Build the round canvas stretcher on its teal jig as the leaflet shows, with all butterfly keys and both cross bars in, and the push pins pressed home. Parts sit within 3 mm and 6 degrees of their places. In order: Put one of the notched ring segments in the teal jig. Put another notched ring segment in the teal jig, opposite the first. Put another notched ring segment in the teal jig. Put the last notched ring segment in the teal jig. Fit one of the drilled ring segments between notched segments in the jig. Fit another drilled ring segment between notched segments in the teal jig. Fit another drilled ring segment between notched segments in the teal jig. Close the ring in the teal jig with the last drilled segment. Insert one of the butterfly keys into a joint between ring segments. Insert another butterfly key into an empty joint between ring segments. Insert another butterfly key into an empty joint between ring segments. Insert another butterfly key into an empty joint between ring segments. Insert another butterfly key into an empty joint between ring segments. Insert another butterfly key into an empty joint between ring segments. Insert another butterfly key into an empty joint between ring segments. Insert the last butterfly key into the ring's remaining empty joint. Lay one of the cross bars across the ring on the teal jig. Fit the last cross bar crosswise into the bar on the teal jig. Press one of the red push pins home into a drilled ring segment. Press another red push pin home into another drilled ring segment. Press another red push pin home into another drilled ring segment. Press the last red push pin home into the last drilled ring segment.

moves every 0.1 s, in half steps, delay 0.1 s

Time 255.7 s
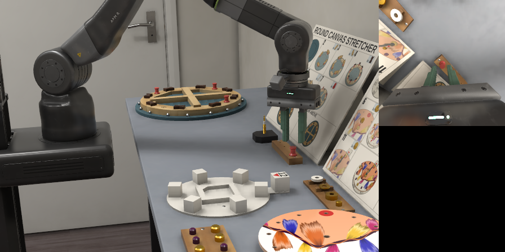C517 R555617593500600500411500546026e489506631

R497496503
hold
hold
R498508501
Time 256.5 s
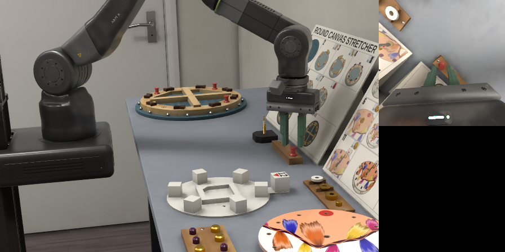C517 R555621593500600500411500546026e490507631

R498508501
R498504501
hold
hold
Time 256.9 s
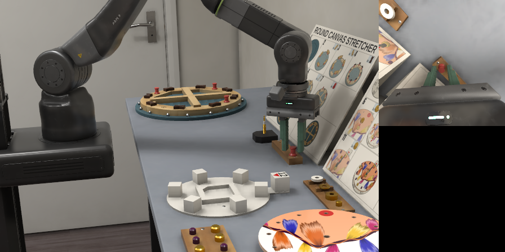C517 R555623593500600500411500546026e491508631

R498498501500500500474
hold
hold
hold
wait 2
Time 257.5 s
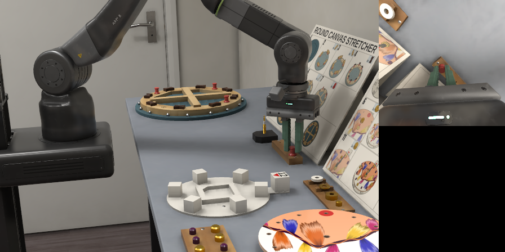C517 R555623593500600500411500546014e491509631

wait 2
R499492504
R499488504
R498484501
R498480501
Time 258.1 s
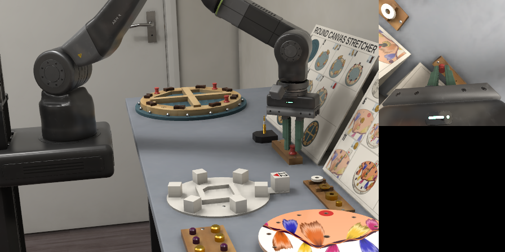C517 R555622594500600500411500546014e490508631

R498468501
R497456503
R493444508
R486442519
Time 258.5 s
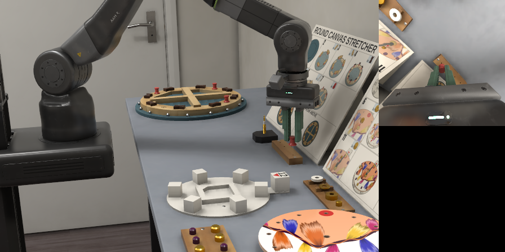C517 R555614594500600500411500546014e487503632

R470462543
R455486566
R445496582
R438498590
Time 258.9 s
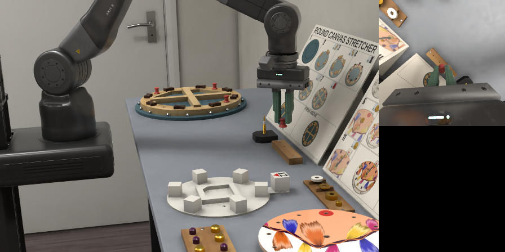C517 R549608602500600500411500546014e481497637

R435498593
R435498591
R435498591
R435500591
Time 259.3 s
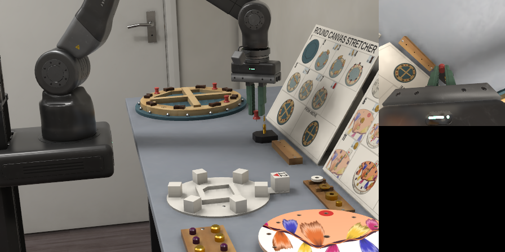C517 R535608622500600500411500546014e470488648

R437500592
R437498592
R435498591
R435498591
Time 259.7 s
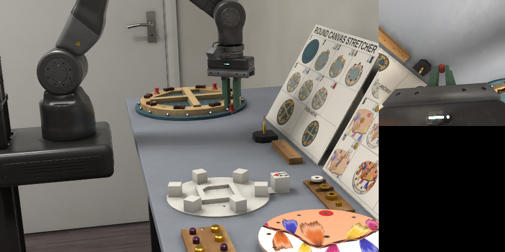C517 R520608645500600500411500546014e456481659

R435498591
R435498591
R437500592
R437500592
